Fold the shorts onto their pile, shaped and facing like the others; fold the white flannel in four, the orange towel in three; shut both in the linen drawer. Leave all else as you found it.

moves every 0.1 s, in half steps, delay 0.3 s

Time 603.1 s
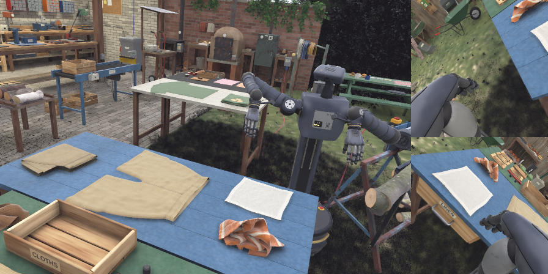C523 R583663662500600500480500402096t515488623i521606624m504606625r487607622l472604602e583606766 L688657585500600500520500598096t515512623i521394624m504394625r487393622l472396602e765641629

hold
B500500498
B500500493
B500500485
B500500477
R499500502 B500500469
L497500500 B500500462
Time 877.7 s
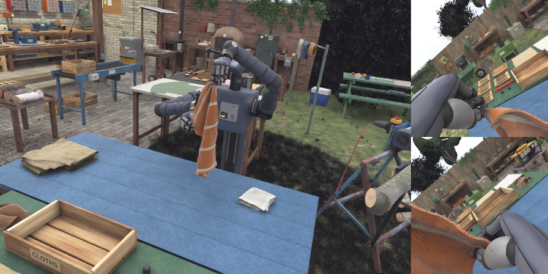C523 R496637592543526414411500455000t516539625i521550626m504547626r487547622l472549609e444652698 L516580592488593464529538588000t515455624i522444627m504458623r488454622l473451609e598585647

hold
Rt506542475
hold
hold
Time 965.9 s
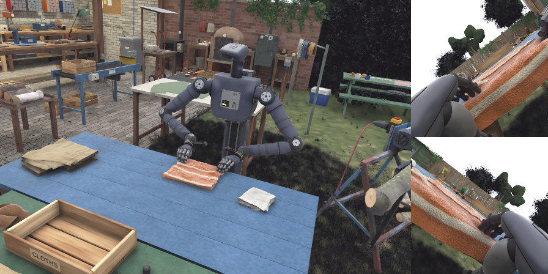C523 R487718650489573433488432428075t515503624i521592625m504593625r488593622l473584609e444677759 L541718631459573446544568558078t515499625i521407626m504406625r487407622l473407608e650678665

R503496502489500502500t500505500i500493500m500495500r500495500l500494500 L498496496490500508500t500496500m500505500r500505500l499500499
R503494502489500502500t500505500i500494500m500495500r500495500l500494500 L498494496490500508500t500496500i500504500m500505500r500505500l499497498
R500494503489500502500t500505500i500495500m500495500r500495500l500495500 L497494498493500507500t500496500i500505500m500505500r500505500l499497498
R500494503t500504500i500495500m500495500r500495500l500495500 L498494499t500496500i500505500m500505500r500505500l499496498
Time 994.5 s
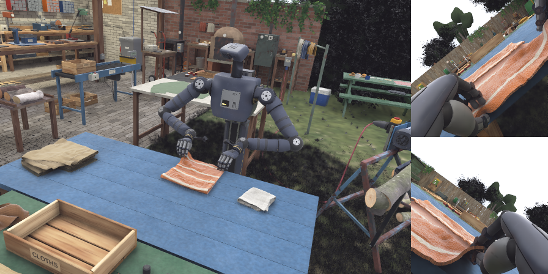C523 R486702646488565425489424436000t516535623i521547625m505544624r488546622l472549609e442675759 L539712633467584457551554567013t516464623i521437624m504435624r488438622l472436609e648676661

Lt500490496i500507498m501502500r500502500
Lt500495499i499504499m500501501r500502500l500502500
Lt499501501i499501500m500500501
Lt499502501m500499501
Ll500501500
Lr500501500
L501506496
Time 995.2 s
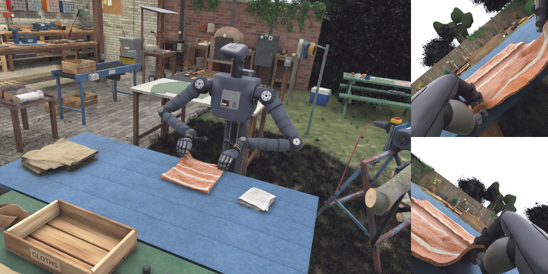C523 R486702647488565425489424436000t516535623i521547625m505544624r488546622l472549609e442675759 L539712633467584457551554567005t517459622i521439625m504439624r488441622l473440609e649676661

L501504496
L502504497
L502502497
L501500498
hold
L501500498
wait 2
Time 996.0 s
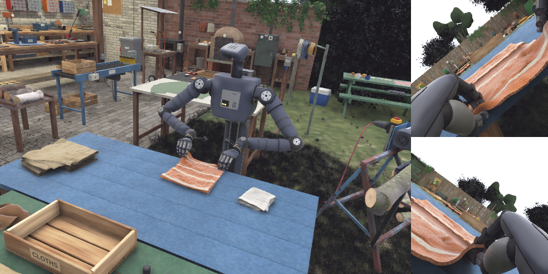C523 R486702646488565425489424436000t516535623i521547625m505544624r488546622l472549609e442675759 L539712633467584457551554567007t516461623i521439624m504439624r488442622l473440609e649676661

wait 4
L502500501
L500498503
L502496504
L502494504t500498500m500501500
L502494504t500497500i500502500
L501496506t500496499
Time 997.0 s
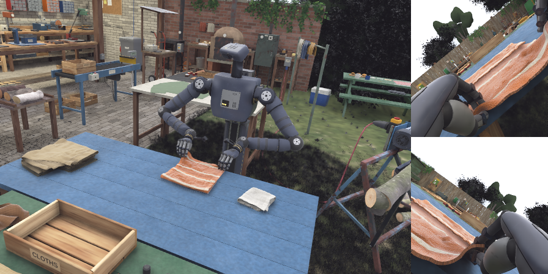C523 R486702646488565425489424436000t516535623i521547625m505544624r488546622l472549609e442675759 L540711633467584457551554567007t516461622i521440624m504438625r488442622l473440609e649676661

L502496504t500495498i500504499m500502499r500501500l500501500
L502496504t500493498i500505499m500503500r500502500
Lt500493497i500506498m500503499
Lt500492497
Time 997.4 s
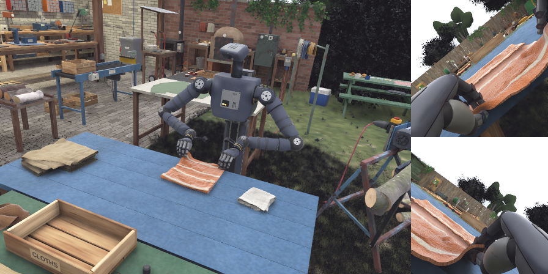C523 R486702646488565425489424436000t516535623i521547625m505544624r488546622l472549609e442675759 L540710634467584457551554567005t516459623i521440625m504439625r488442622l473440609e649676661

Lt500490497i500507498m500503499r500501500l500501500
Lt500489496i500507498
Lt501488496i500508498m500503499
Lt501487495i499509497m500504499r500501500l500501500
Li499510497
Lt501486494m500505498l500501500
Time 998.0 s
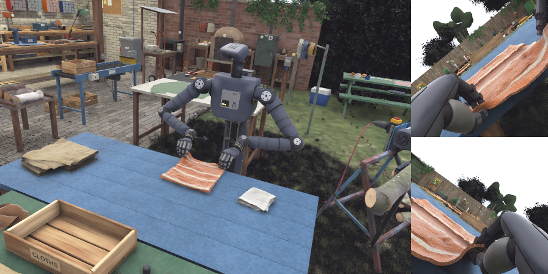C523 R486702646488565425489424436000t516535623i521547625m505544624r488546622l472549609e442675759 L540710634467584457551554567002t516458623i521440625m504441625r488445622l472443609e650675662

Lr500501500l500501500
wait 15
R500494500503500500500 L500492497
R500490500507500497500 L496482495503500500500
R498484496509500497500 L497474491
R498480496512498496500 L495468487504502501500
R496478495513498495500 L494464484506502499500
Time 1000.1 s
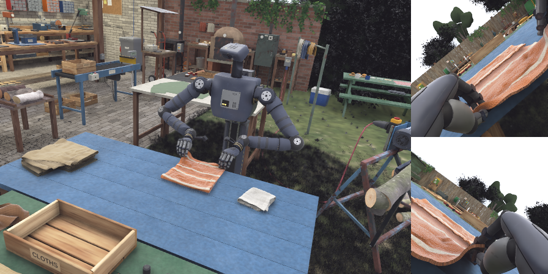C523 R486702646488566426489425435000t516535623i521547625m505544624r488546622l472549609e442675758 L540709634467584458551554567002t516458623i520441625m504442625r488446622l472444609e649675661

R496476495516498494500 L493462483507502500500
R496476492517498493500 L491464482507502500500e492478473
R497478491516498494500 L492464477e492478473
R495478489516498494500 L490466476506500499500
